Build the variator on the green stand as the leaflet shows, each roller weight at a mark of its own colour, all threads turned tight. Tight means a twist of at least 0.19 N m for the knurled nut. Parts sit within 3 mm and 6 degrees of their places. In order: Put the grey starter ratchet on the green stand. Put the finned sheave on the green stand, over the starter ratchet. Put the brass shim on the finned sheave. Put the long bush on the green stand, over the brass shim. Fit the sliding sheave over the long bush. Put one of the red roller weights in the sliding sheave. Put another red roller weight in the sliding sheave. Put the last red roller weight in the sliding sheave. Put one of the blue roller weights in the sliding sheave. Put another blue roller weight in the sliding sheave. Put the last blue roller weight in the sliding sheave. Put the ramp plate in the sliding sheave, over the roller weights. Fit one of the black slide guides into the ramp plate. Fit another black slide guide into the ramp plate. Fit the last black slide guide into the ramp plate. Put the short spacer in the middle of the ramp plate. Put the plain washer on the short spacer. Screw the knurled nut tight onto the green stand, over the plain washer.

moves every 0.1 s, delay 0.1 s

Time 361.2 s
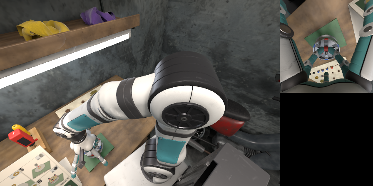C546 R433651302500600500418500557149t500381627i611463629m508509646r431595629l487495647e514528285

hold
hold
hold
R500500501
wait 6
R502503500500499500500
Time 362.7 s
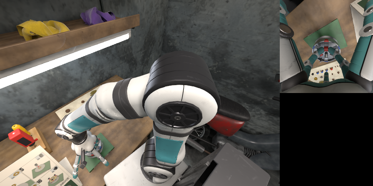C546 R434654302500600500417500556149t500381627i611463629m508509646r431595629l487495647e512528286

R501506500
R501504501
hold
hold
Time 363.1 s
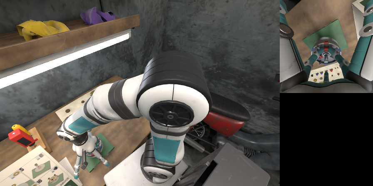C546 R434656302500600500417500555149t500381627i611463629m508509646r431595629l488495646e510529286

R501499500
Rm502503500l496499500
hold
Rm502503500l496499500
Rm502503500l496499500
Rm502504500l496499500
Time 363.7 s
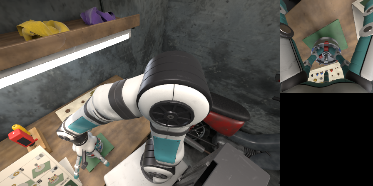C546 R434656302500600500417500555151t500381627i611463629m510512646r431595629l484494646e510529286

Rm502504500l497500500
hold
hold
hold
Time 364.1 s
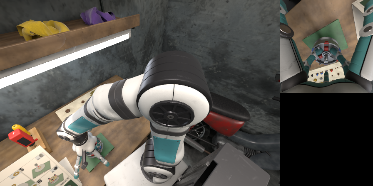C546 R434656302500600500417500555154t500381627i611463629m512516646r431595629l481494646e510529286

hold
R501491500
R500482503500501500500
R496477515500507500500
R490478529500514500500
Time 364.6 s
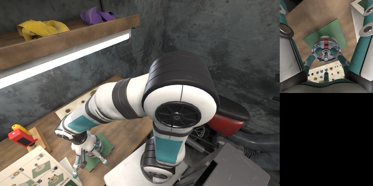C546 R433653303500600500417500556155t500381627i611463629m512516646r431595629l481494646e513528286

R481485541500522500500
R474494549500527500500
R469500551500529500500
R467504549501530500500
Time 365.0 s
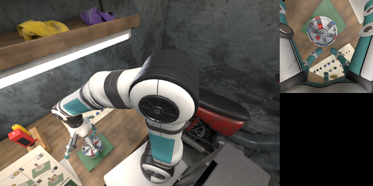C546 R425646319500600499438501579155t500381627i611463629m512516646r431595629l481494646e506529289

R469511548501530500500
R472517548501530500500
R474523547501530501500
R477527544501528501500
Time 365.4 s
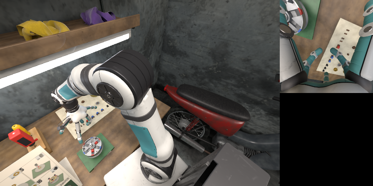C546 R411651341501600499480501598155t500381627i611463629m512516646r431595629l481494646e487535300

R484528534501522501500
R490525522501515501500
R496514510501507501500
R500504503
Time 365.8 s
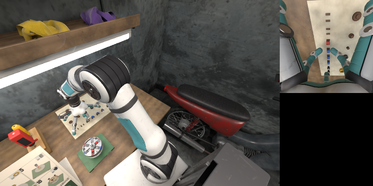C546 R404663356501600499514501599155t500381627i611463629m512516646r431595629l481494646e475543311

hold
R501499499
hold
hold
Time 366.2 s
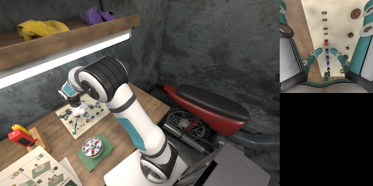C546 R403664357500600500516500599155t500381627i611463629m512516646r431595629l481494646e474544312

hold
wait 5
R502508499500499500500
R502518498
R501519499500499500500
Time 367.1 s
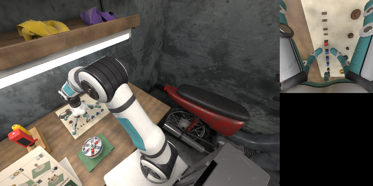C546 R403665357500600500515500599155t500381627i611463629m512516646r431595629l481494646e474544312

R501514500
R501507500
hold
R502499499
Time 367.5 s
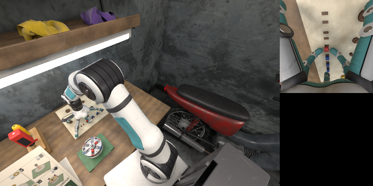C546 R403672357500600500514500599155t500381627i611463629m512516646r431595629l481494646e471547314

hold
Rm497497500l504501500
R501499500
Rm497497500
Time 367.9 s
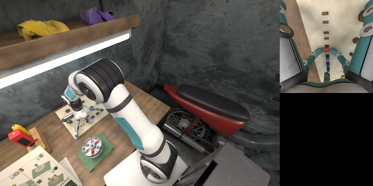C546 R403672356500600500514500599154t500381627i611463629m512516646r431595629l481494647e471546314

Rm497496499l505502499
Rm497495499l505502499
Rm497495498l506502498
Rm497495498l506502498
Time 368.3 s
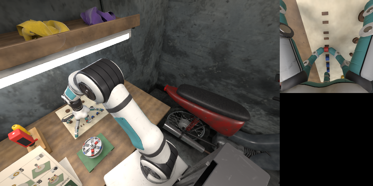C546 R403672356500600500514500599151t500381627i611463629m508512646r431595629l486495646e471547314

Rm496495497l507503497
Rl506503497
hold
Rm495495497
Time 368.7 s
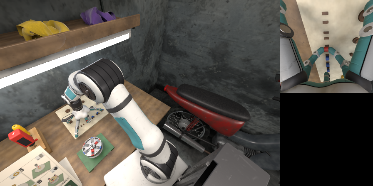C546 R403672356500600500514500599150t500381627i611463629m508510646r431595629l488495646e471547314

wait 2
R501491499
R503483496500501500500
R508478484500509500500
R514478470500518500500
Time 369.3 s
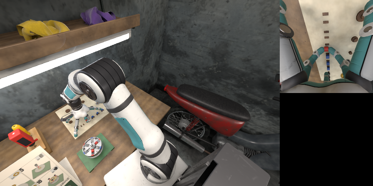C546 R404668355500600500517500599150t500381627i611463629m508510646r431595629l488495646e475543310

R518476459500525500500
R521475453500529500500
R522474451500531500500
R522475452499531500500
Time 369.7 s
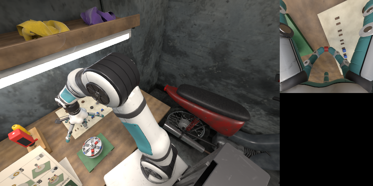C546 R410659339500600500548500588150t500381627i611463629m508510646r431595629l488495646e484536301

R523479452499531500500
R524484452499529499500
R521495460499522499500
R516504472499515500500
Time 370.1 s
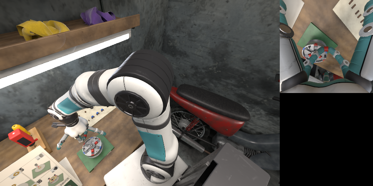C546 R420650318500600500583500556150t500381627i611463629m508510646r431595629l488495646e500530290

R509505486499508500500
hold
hold
hold
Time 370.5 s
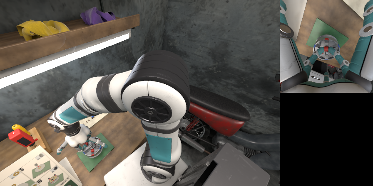C546 R424651310500600500590500544150t500381627i611463629m508510646r431595629l488495646e504529288

hold
R501499500
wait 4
R501503500
R502507500
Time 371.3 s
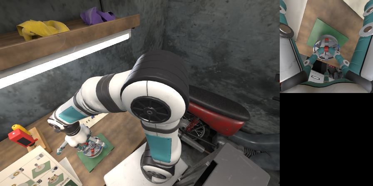C546 R424651310500600500590500544150t500381627i611463629m508510646r431595629l488495646e504529288

R502508500
R502507501
R501507501
R501507500
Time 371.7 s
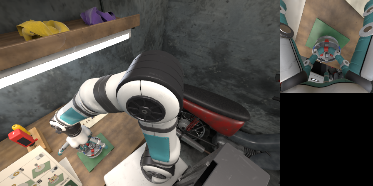C546 R424654310500600500590500544150t500381627i611463629m508510646r431595629l488495646e502530289

R501504500
hold
hold
hold
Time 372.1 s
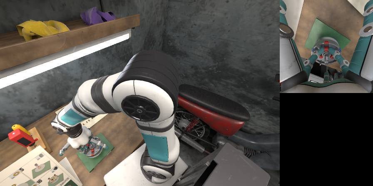C546 R424656310500600500590500544150t500381627i611463629m508510646r431595629l488495646e501530289

Rm502503500l496499500
hold
Rl496499500
Rm502503500l496499500
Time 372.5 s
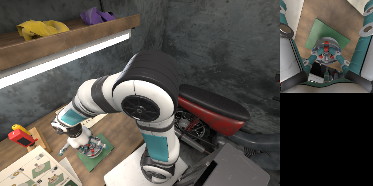C546 R424656310500600500590500544151t500381627i611463629m510512646r431595629l485494646e501530289

Rm502504500l496499500
hold
hold
hold
